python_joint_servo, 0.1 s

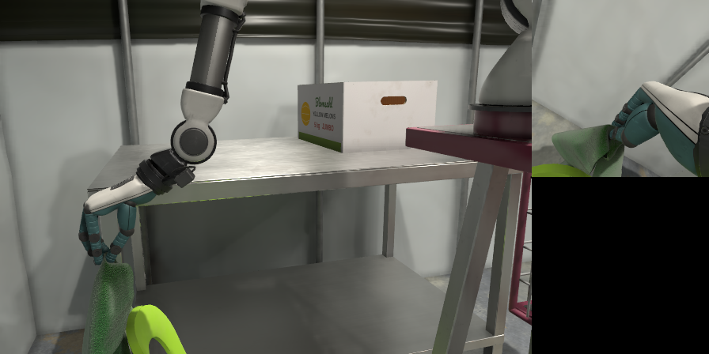R joints 43 63 14 108 -33 -35 -7, 855 -347 666, 23 0 -97, 97 1 23, 0, tips 18 36 125, 22 52 126, 8 51 125, -13 47 121. Camera 745 316 921, -24 -95 -21, -97 25 -2
arm.servo_j([0.751, 1.097, 0.244, 1.882, -0.579, -0.610, -0.116])
arm.gripper.move(0.000)
arm.move_thumb(0.018, 0.036, 0.125)
arm.move_index(0.022, 0.052, 0.126)
arm.move_middle(0.008, 0.051, 0.125)
arm.move_ring(-0.013, 0.047, 0.121)

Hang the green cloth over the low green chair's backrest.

arm.servo_j([0.791, 1.122, 0.223, 1.953, -0.602, -0.729, -0.156])
arm.move_thumb(0.021, 0.079, 0.100)
arm.move_index(0.019, 0.025, 0.112)
arm.move_middle(0.005, 0.039, 0.118)
